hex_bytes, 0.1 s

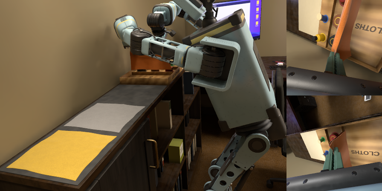R 94 270 1516, 19 87 46, -31 50 -81, 2. L -79 271 1585, 18 87 47, -32 50 -81, 2. Base. Camera 429, -3 33 94, 100 10 0

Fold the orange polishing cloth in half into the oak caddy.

7FC809828800800800FFF80380E816800800800FFF800800800
